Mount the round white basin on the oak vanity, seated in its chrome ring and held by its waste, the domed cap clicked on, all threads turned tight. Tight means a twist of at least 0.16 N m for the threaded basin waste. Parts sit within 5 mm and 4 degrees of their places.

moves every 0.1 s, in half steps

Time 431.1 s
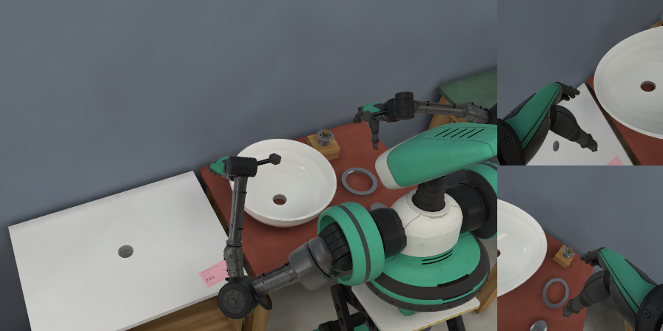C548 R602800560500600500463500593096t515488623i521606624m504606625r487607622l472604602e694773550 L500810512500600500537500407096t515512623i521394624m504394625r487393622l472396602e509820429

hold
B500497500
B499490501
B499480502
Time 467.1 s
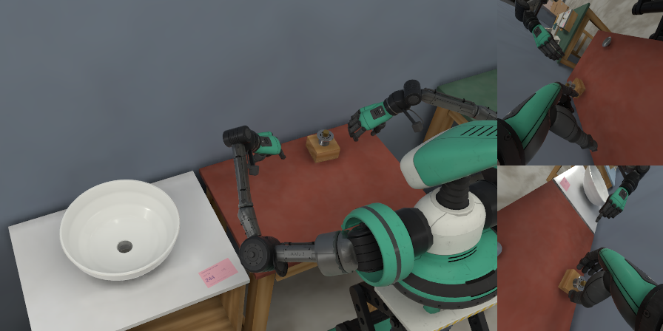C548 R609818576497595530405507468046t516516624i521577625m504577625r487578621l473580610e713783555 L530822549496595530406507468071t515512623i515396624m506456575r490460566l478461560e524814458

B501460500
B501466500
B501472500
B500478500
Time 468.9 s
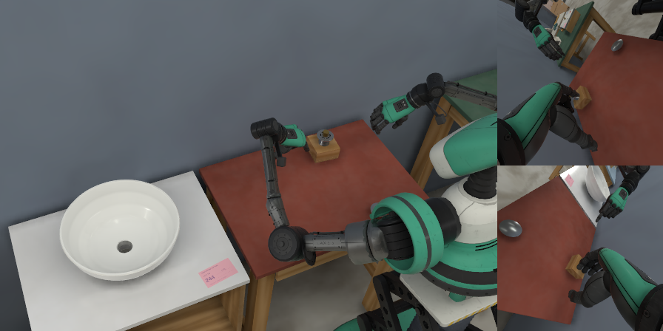C548 R626817584497595531405507468046t516516624i521577625m504577625r487578621l473580610e731783563 L547822557496595531406507468071t515512623i515396624m506456575r490460566l478461560e542814466

hold
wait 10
R497524472494490498500t499499500i500502500m500502500r500501500l500501500 L522500533494482498500t500494501i500502500
R493548442488482498500t499493500i500507500m500508500r500507500l500507500 L544500570488462498500t500488501i500507501
R493562427485478496500t500488500i500513500m500513500r500512500l500509499 L557500588487454497500t500484501i500512501
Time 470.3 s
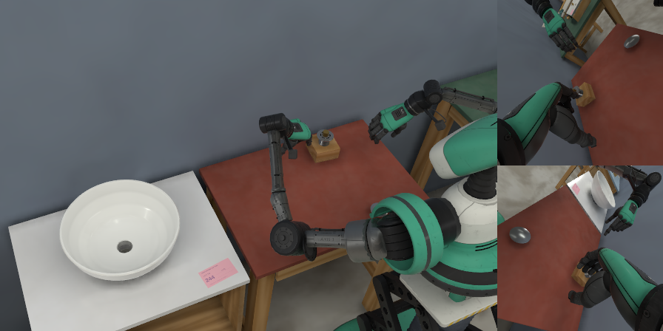C548 R625824576495597525408506460054t515513624i521581625m504581625r487582622l473584610e730785563 L552822565493597524412505452058t515504624i515404627m506456575r490460566l478461560e543814471

R496562429485478496500t500489500r500511500l500508499 L558500590488452495500t500487500
R496560427485478496500 L559504585488452493500t500488500
R494558425485478496500 L559508582488452493500t500486500i500506499
R496558424487480494500l500502499 L558516581489452491500t500486500i500509499
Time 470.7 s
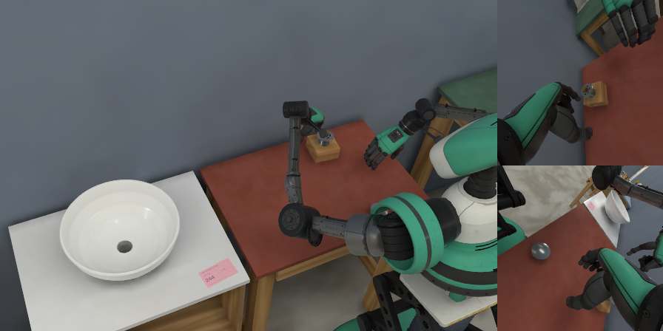C548 R624836561496599515416504446071t515504624i521590625m504590625r487591621l473590609e729791562 L564823582491599512433503426037t515487624i515413626m506456575r490460566l478461560e549813484

R496558424487480494500l500502499e483522502 L559522580491452492500i500510500
R496558424485480493500 L560528578492452491500t500498500i500511500
R497556425485480493500 L560532575492452491500t500499500i500505500
R498556423487480494500 L561534574493452489500t500499500i500505500
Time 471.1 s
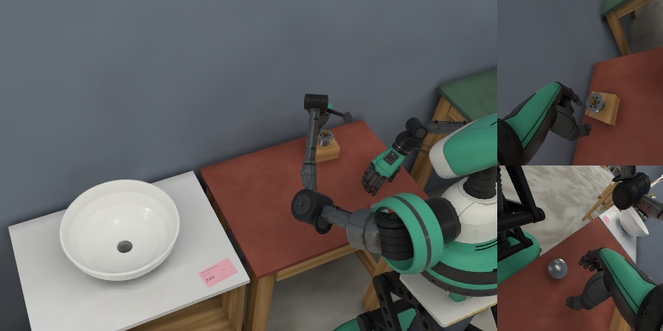C548 R624848545499600504425502434071t515503624i521590625m504590625r487591621l473592608e724797563 L576830597496600502461500408026t515481624i515424625m506456575r490460566l478461560e559813496

R499552426489482494500 L559532567495454488500t500497499i500505499m500500499
R498532452493488496500 L540522543498470493500t501485497i501516497m500500497r500500498l501499498
Lt500498500i500503500m500500499r500500499l501500500
Lt501489498i501511498m500500499r500500498l500500498
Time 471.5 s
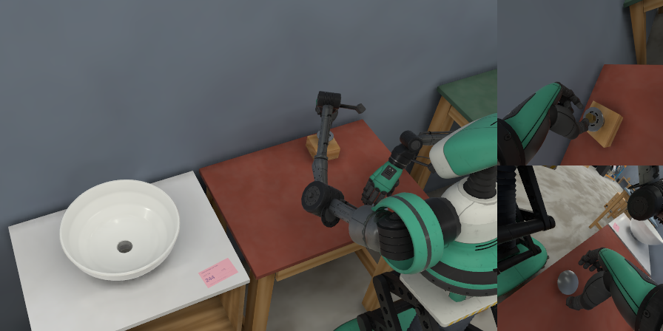C548 R623854536501600500430501429071t515503624i521590625m504590625r487591621l473592608e721801562 L583833605499600500478500402014t516473623i516432624m506456573r490460565l479461559e567812503

Lt499508502i499493502m500500502r500500501l500500501
Li499494501
hold
R502500501 L502500501
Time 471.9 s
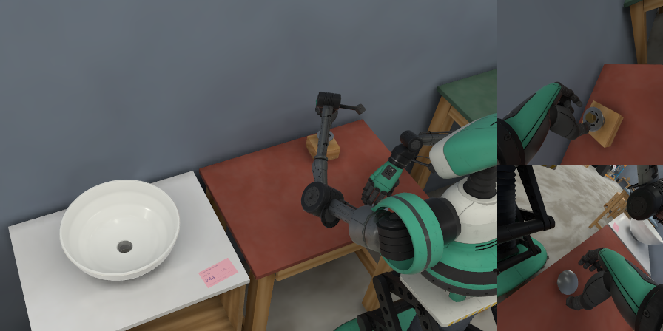C548 R623854536501600500430501429071t515503624i521590625m504590625r487591621l473592608e721801562 L582833605499600500478500402022t515479625i515427626m506456574r490460566l479461560e566812502

R502500501
hold
hold
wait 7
R501520496 L498518499498500499500
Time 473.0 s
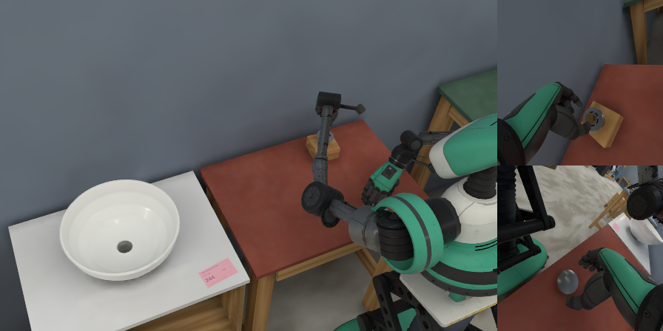C548 R624854537501600500430501429071t515503624i521590625m504590625r487591621l473592608e721801562 L583833605499600500478500402023t515480625i515427626m506456574r490460566l479461560e567812503

R504540493 L497536500498502499500
R505550494 L497546500
R504544498502500501500 L497540500500502500500
R501528498e503504497 L498524499
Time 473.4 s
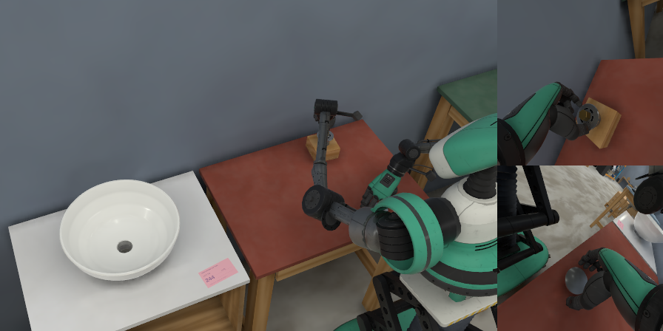C548 R624863535501600500429501429071t515503624i521590625m504590625r487591621l473592608e722805561 L582842605500600500477500403023t515480625i515427626m506456574r490460566l479461560e567815501

hold
hold
Rt500503500i500496500m500497500r500497500l500493501 Lt501495500i500503500
Rt500509500i500490500m500492500r500491500l500491501 Lt501493500i500506500
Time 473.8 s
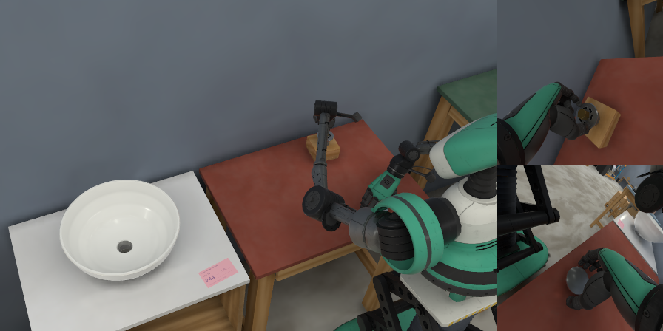C548 R624864535501600500430501429068t515505624i521588625m504588625r487589621l473588609e722804561 L582842605500600500477500403021t515478625i515428626m506456574r490460566l479461560e567815501

Rt500512500i500487500m500488500r500488500l500492501 Lt500493500
Rt500511500i500494500m500494500r500490500l500494500 Lt500494500i500506500
Rt500504500i500499500m500495500r500495500l500496500 Lt500495500i500506500
Rt500502500i500498500m499500500r500496500l500495500 Lt500495500i500506500
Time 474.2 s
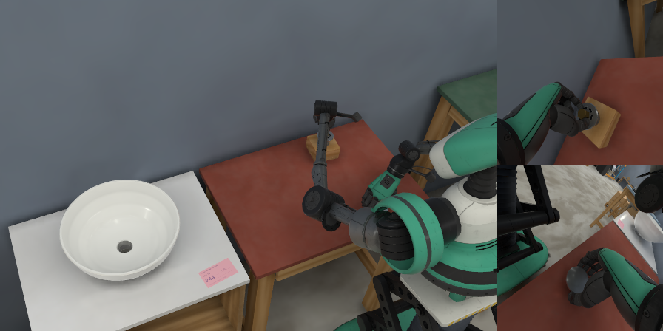C548 R624864535501600500429501429054t515512625i521581625m504580626r487578622l473580609e722804561 L582842605500600500477500403010t515471625i515435626m506456574r490460566l479461560e567815501

Rt501506500i500495500m500498500 Lt500495500i500506500
Rt501507499i500494500 Lt500500499i501506500
Rt500509499i500494500m500497499r500498500l500498500 Lt500491497i501509497
Ri500493499r500498500 Lt502474490i504523490m500500497r500500498l500500498
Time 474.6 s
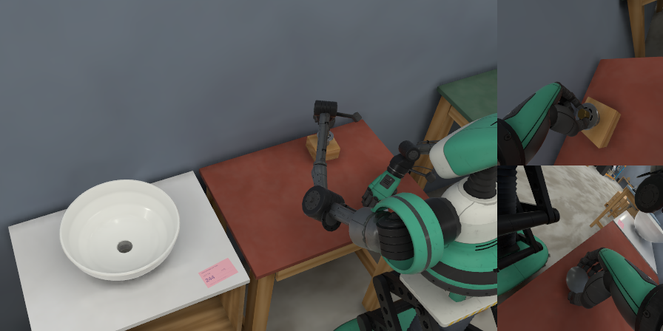C548 R624864536501600500429501429052t515513624i521580625m504580625r487575622l473577609e722804561 L582842605500600500477500403007t515470624i516439626m506456574r490460566l479461560e567815501

Rm500496499r500498500l500498500 Lt505460481i507535480r500500497
Lt506457478i508538478m500500497l501500497
Rr500499500 Lm500500497r500500497
Lm500500497r500500497l501499497
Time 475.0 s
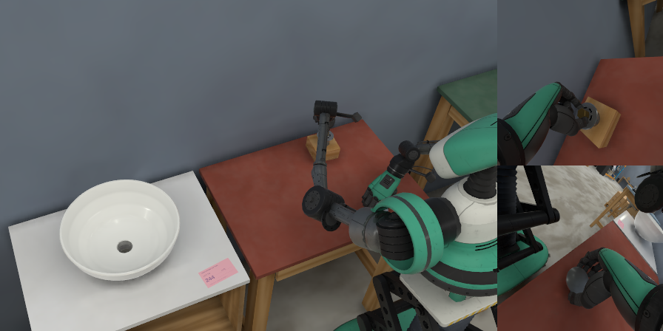C548 R624864536501600500429501429052t515512624i521579625m504579625r487574622l473575609e722804561 L582843605500600500477500403004t515467624i516440625m506456570r490460562l479461557e567815501

Lt506459478i508538477m500500497
Lm500500497r500500497l500500498
Lm500500497l500500498
Lm500500497r500499497l500500498
hold
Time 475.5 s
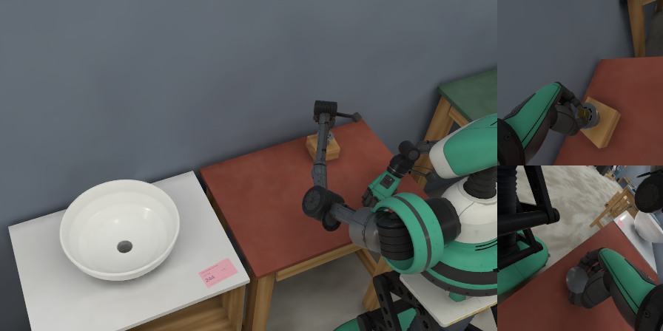C548 R624864536501600500429501429052t515512624i521579625m504579625r487573622l473575609e722804561 L582843605500600500477500403004t515467624i516440625m506456566r490459558l479460553e567815501

Lm500500497r500499498l500499498
L500496500
Rt501510499m500498500 Lm500499498r499499499
hold
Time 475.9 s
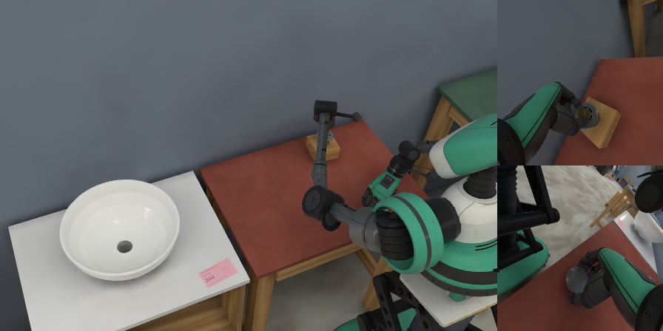C548 R624864536501600500430501429052t515512624i521579625m504580625r487573622l473575609e722804561 L582842605500600500477500403005t515467624i516439625m506455563r490458557l478459551e567815501

hold
R501474498 L500450497t507460478r500499499l500499499
R500450497 L499404494500496500500
R498436499 L494378485500488500500
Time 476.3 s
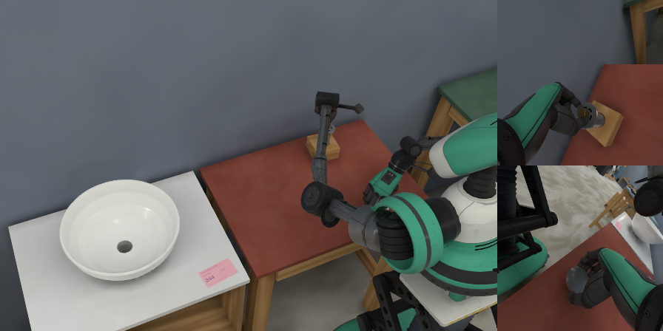C548 R624858536500600501429501429052t515513624i521580625m504580625r487573622l473575609e722803561 L582830604500600500479500402005t515467624i516439625m506455563r490458556l478458551e566812502

R500436497 L489388470500478500500
R497436497 L481398453500462500500
R497436497 L477406440498450499500
R497438497 L472410427498440499500
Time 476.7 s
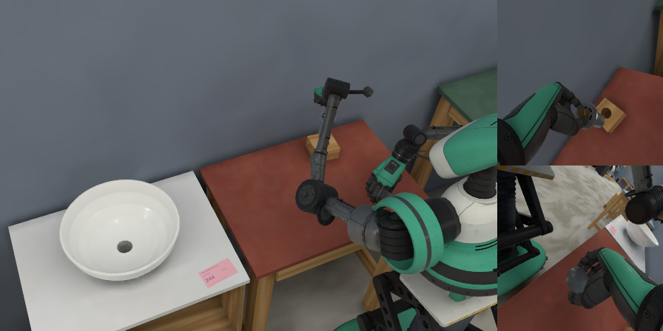C548 R624845535500600501429501429052t515513624i521580625m504580625r487573622l473575609e722799563 L578810594501600500507500400005t515467624i516439625m506455563r490457556l478458551e562808501

R498440499499500502500e495474509 L470418426498438499500
R498462499e498480506 L481448451499458502500
L492478481497482500500
hold
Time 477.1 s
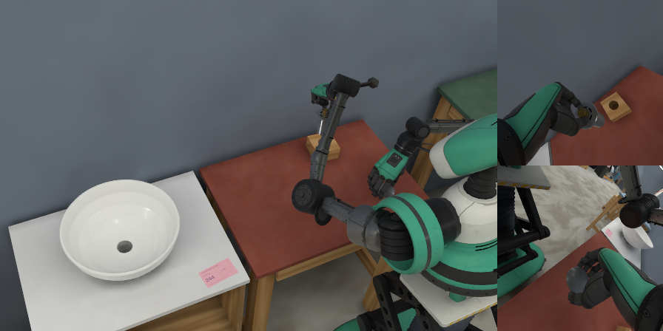C548 R623838535500600500429500429052t515513624i521580625m504580625r487573622l473575609e721795564 L574801586501600500531500405005t515467624i516439625m506455563r490457556l478458551e559806500

hold
hold
hold
B500501500
B500506500
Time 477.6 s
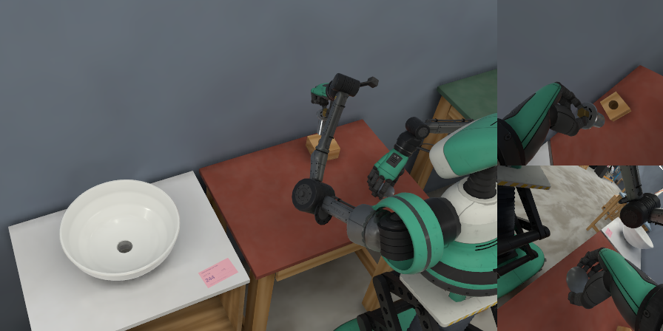C548 R623838535500600500429500429052t515513624i521580625m504580625r487573622l473575609e721795564 L574801586501600500531499405005t515467624i516439625m506455563r490457556l478458551e559806500

B500512500
B499519500
B499526500
B499532500
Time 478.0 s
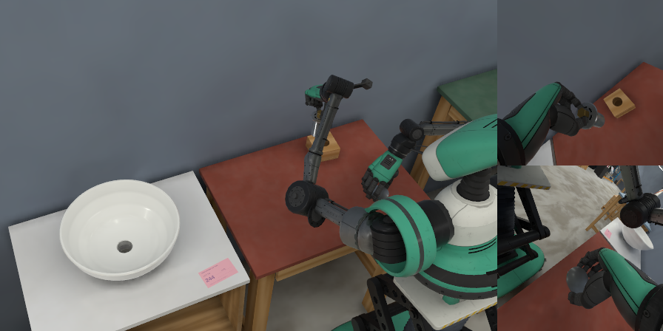C548 R617839532500600500429500429052t515513624i521580625m504580625r487573622l473575609e715795561 L568801583501600500531499405005t515467624i516439625m506455563r490457556l478458551e552806497

B500538500
B499543500
B499549499
B499554499
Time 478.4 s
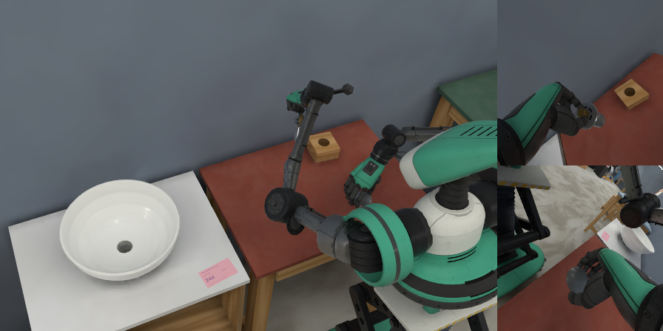C548 R601839525500600500429500429052t515513624i521580625m504580625r487573622l473575609e699795553 L552802576501600500531499405005t515467624i516439625m506455563r490457556l478458551e537806490

B499559500
Ri498494500 B498562500
B498565500
B499568499
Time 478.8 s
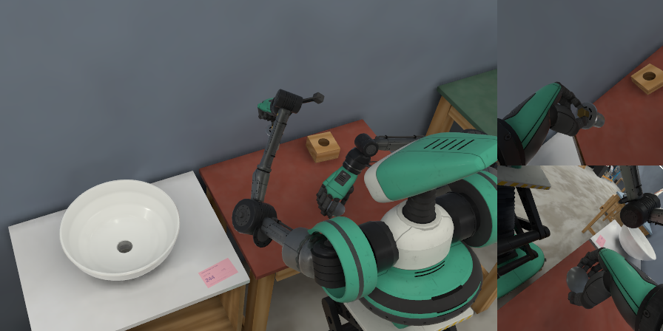C548 R579839514500600500429500429052t515513624i520580625m504580626r487573622l473575609e677795542 L530801565501600500531499405005t515467624i516439625m506455563r490457556l478458551e514806479

B499570499
B498571500
B498572500
B498572500
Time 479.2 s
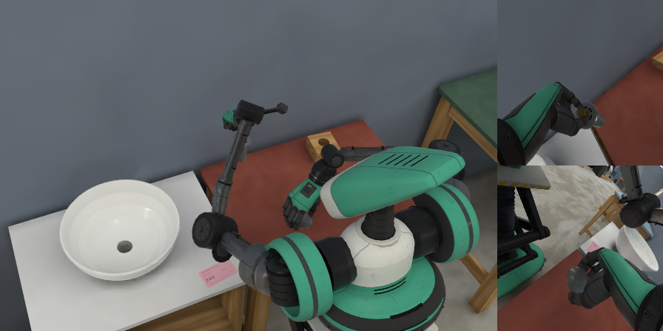C548 R552839501500600500429500429052t515513624i520580625m504580626r487573622l473575609e650795529 L503802552501600500531499405005t515467624i516439625m506455563r490457556l478458551e488806466

B499571499
B499570500
B499568500
B498566500
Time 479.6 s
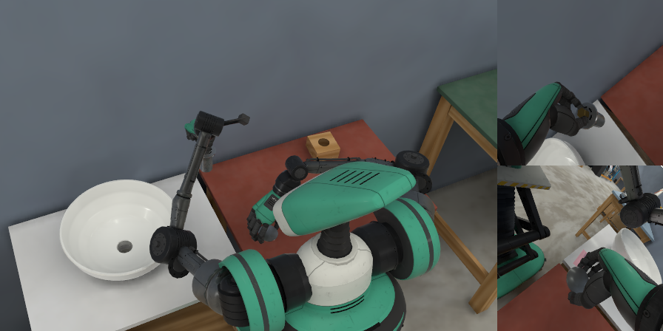C548 R526839489500600500429500429052t515513624i520580625m504580626r487573622l473575609e624795517 L477802540501600500531499405005t515467624i516439625m506455563r490457556l478458551e462806454

B498563499
B498559499
Lt507461479r500499500 B499554500
B499550500
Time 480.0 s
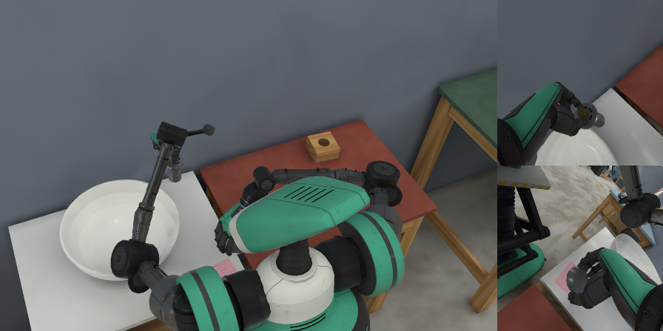C548 R504838478500600500429500430052t515513624i520580625m504580626r487573622l473575609e603795506 L455801529501600500531500405005t515467624i516439625m506455563r490457556l478458551e440806443

B499545500
B499539500
Rt500509499i500493499m501496499 B500533500
B499527500
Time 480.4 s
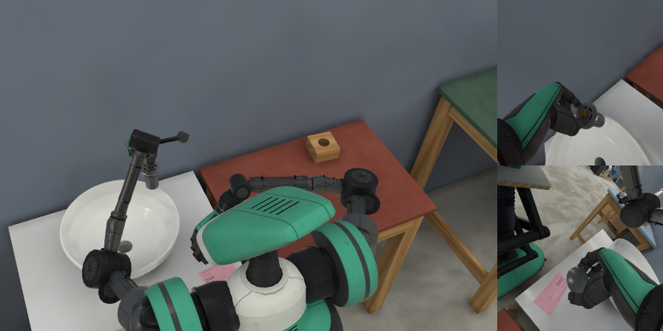C548 R489838471500600500429500430052t515513624i520580625m504580626r487573622l473575609e587795499 L440801522501600500531500405005t516467624i516439625m506455563r490457556l478458551e425806436

B499520500
B500513500
B500507500
hold
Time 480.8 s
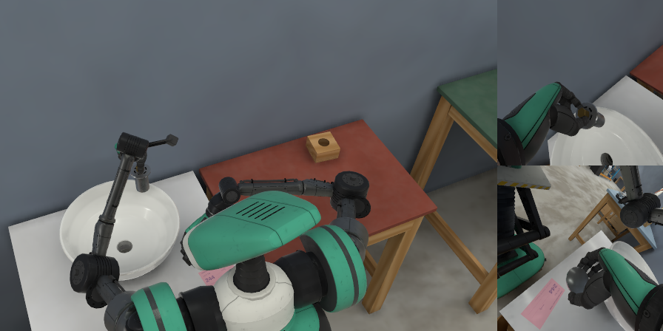C548 R483838468500600500429500430052t515512624i520579625m504579625r487573622l473575609e582795496 L435801519501600500531499405005t516467624i516439625m506455563r490457556l478458551e419806434

hold
hold
hold
hold
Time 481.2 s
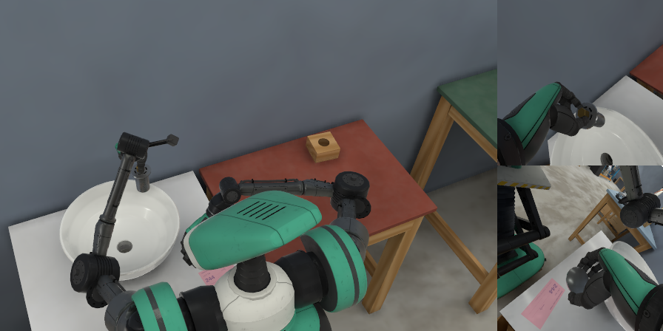C548 R484838468500600500429500430052t515512624i520579625m504579625r487573622l473575609e582795496 L435801519501600500531499405005t516467624i516439625m506455563r490457556l478458551e419806434

L487530471500482500500
L473562444500462500500
L465582429500452500500
L465578429500452500500
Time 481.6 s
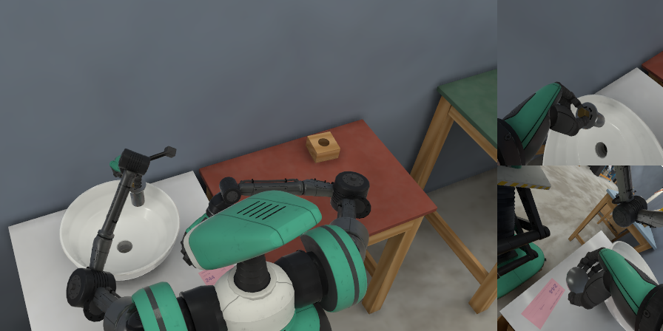C548 R484839468500600500429500430052t515512624i520579625m504579625r487573622l473575609e582795496 L431812511501600500550500413005t516467624i516439625m506455563r490457556l478458551e417814425

L466580431498452499500
L466578431497452500500
L466580431497452500500
L468574435499456502500
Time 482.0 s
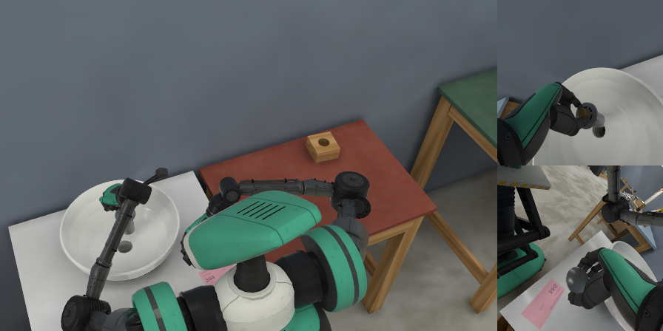C548 R484838468500600500429500430052t515512624i520579625m504579625r487573622l473575609e582795496 L423829497501600500576499435005t516467624i516439625m506455563r490457556l478458551e415824412

L479548457500472500500
L491516482499488502500
hold
L502498501
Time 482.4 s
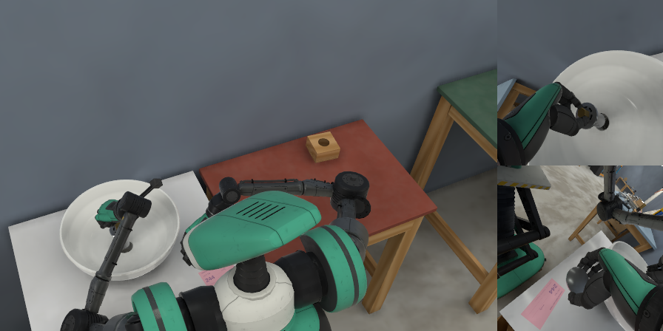C548 R484838468500600500429500430052t515512624i520579625m504579625r487573622l473575609e582795496 L421835491500600501584500445005t516467624i516439625m506455563r490457556l478458551e415827407

hold
hold
hold
hold
Lt506461480i509540476
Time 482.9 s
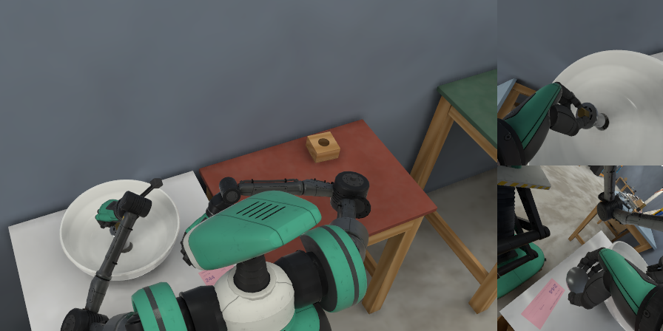C548 R484838468500600500429500430052t515512624i520579625m504579625r487573622l473575609e582795496 L421835491500600500584500445005t516467624i516439625m506455563r490457556l478458551e415827407

hold
L500498497
hold
L501504498t505463481i508538478
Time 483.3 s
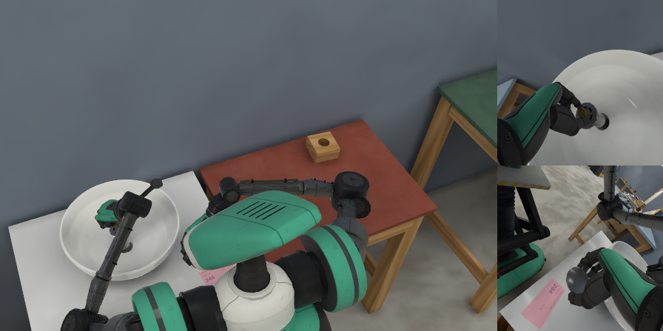C548 R484838468500600500429500430052t515512624i520579625m504579625r487573622l473575609e582795496 L421835491500600500584500445005t516467624i515439625m506455563r490457556l478458551e415827406

L507516498t504465483i508536480
L508528496t504466484i507535481
L507536498502500501500
L504540498t504467485i507534482e499508479
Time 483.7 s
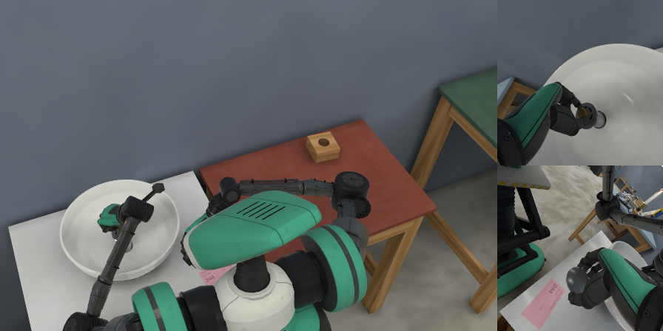C548 R484838468500600500429500430052t515512624i520579625m504579625r487573622l473575609e582795496 L422840491500600500584500445005t516467624i516439625m506455563r490457556l478458551e416829404

L501546498
L500546497i507533483
L501544498t504468486
L501536498i507532483
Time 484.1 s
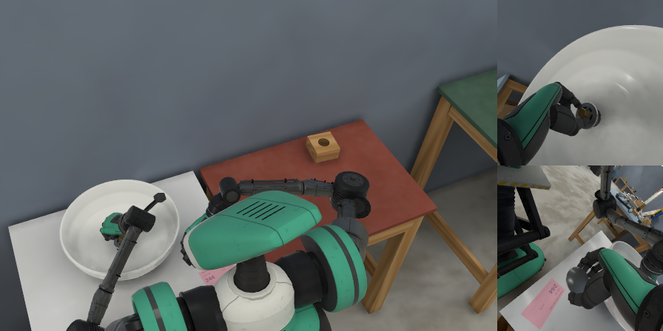C548 R484839468500600500429500430052t515512624i520579625m504579625r487573622l473575609e582795496 L422850491500600501584501445005t516467624i515439625m506455563r490457556l478458551e417831400

L500530500
L500522500500524500500
L500510497500568500500
Rt499509500i501494500m500498500 L501506496500602500500e440458425
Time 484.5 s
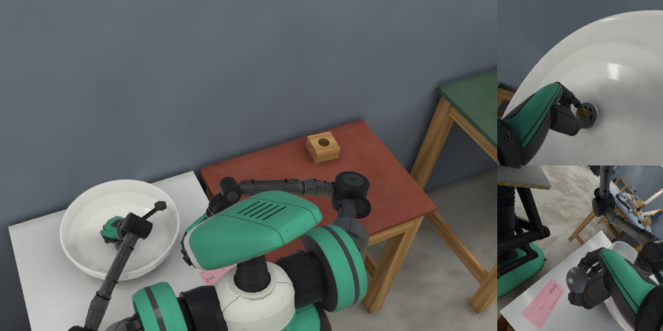C548 R484838468500600500429500430052t515512624i520579625m504579625r487573622l473575609e582795496 L422854491499600501571501429005t517467624i515439625m506455563r490457556l478458551e414830394

L501508496500616500500
L502506494500618497500t502469486
L501506493500614497500
Rt502509499 L499506494501592498500
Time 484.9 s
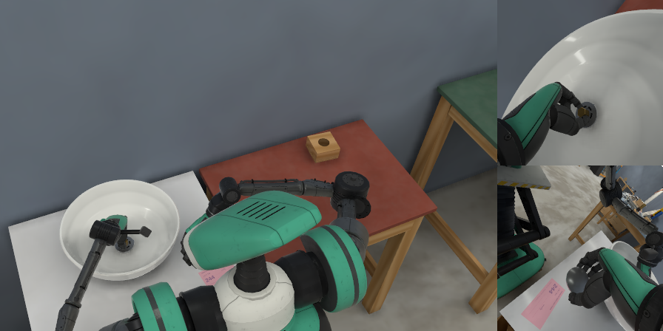C548 R484839468500600500429500430052t513512625i522579626m504580626r487573622l473575609e582795496 L421854491500600500498500400004t517466624i515438625m506455563r490457556l478458551e403819385

L499504494501550498500t501471487
hold
hold
L499506494500502500500
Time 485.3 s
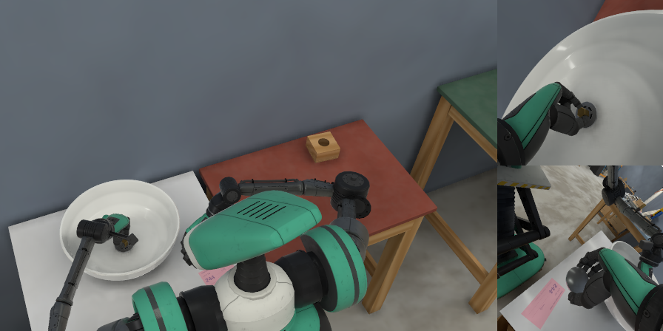C548 R484839468500600500429500430052t514512624i522579626m504580626r487573622l473575609e582795496 L421854491501600501476501403004t516466624i515438625m506455563r490457556l478458551e402817385

hold
hold
L499504494497500500500t501483494i504520492
L499502494t500498500i500502500
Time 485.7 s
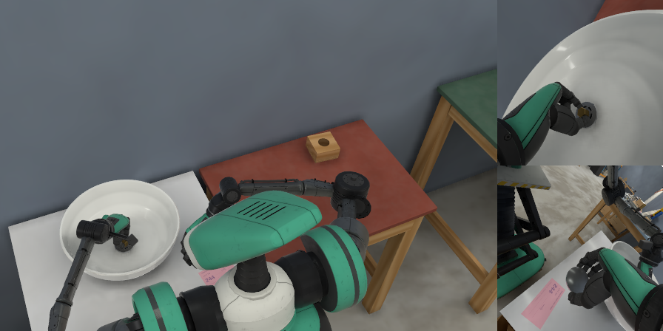C548 R484839468500600500429500430052t514512624i522579626m504580626r487573622l473575609e582795496 L421854491501600501476502403005t517466624i516437625m506455563r490457556l478458551e402817385

Lt500501500i500499500
L501500496497500500500t500502500
L501498498490500502500t500503499i500500499
L502496501483500504500t500503500i500500499
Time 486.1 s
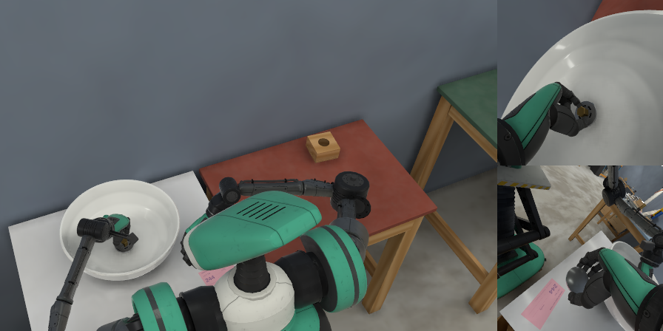C548 R484838468500600500429500430052t514512624i522579626m504580626r487573622l473575609e582795496 L421854490500600497476497403009t516468624i515433626m506455563r490457556l478458551e402817386

L501494506472502506500t500509500i500495499m500500502r500501502l500501501
L501492508467502509500t499511501i500491500m500502507r500502506l501502505
Rt502509499i499494499 L499496507476500507500i500491500m500501506r500501504l500502504
L500504503i500497500m500500506r500502506l501502504
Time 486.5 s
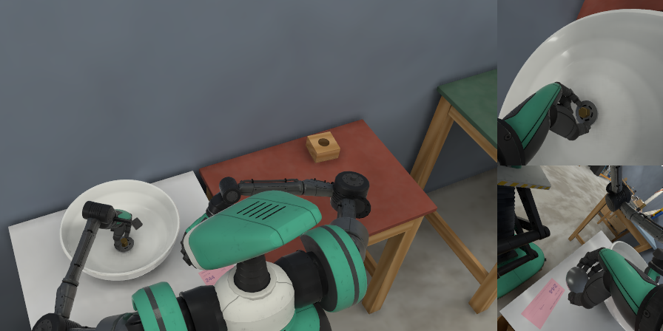C548 R484838468500600500429500430052t515512624i521579625m504580626r487573622l473575609e582795496 L421853491495598480476479405022t515479624i515426625m506456569r490458560l478460555e403817397

L498508499497500500500m500500505r500501505l500501504
hold
Lm500500503l500500503
Li500500501r500500501
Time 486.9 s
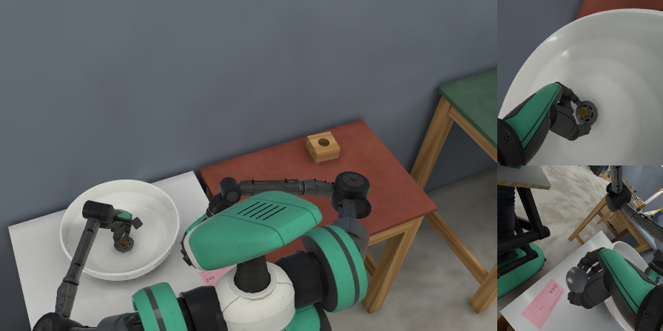C548 R484838468500600500429500430052t516512624i521580625m504580626r487573622l473575609e582795496 L421853491495598480476479405023t515480625i515427625m506456574r490459565l478461559e403817397

L504506495m500500501
L519506480500498500500
L533506463498496499500
L523506447497494500500
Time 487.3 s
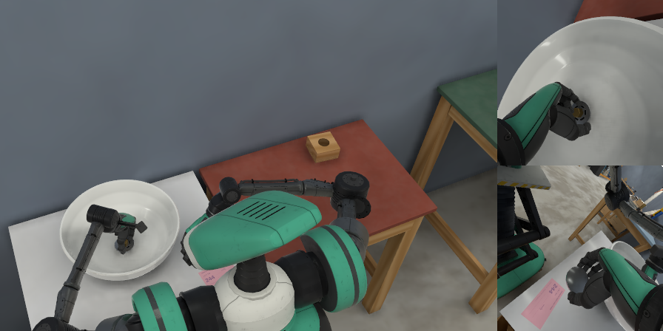C548 R484839468500600500429500430052t516512624i521580625m504580626r487573622l473575609e582795496 L425853487496598480478480405024t515480625i515426626m506456574r490460566l478461559e402817394

L500508443497494500500
L471508453497494500500
L452508471497494500500i500501500
Rt500509499 L446508500497494500500
